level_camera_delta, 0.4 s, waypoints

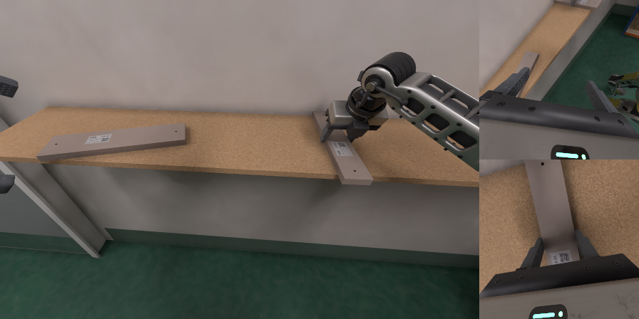R 260 305 448, 2 91 42, 100 0 -6, 59. L -241 106 171, 51 65 56, 37 41 -83, 110. Camera 1322, 0 65 76, 100 0 0

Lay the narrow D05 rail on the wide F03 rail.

R495488496500500500490
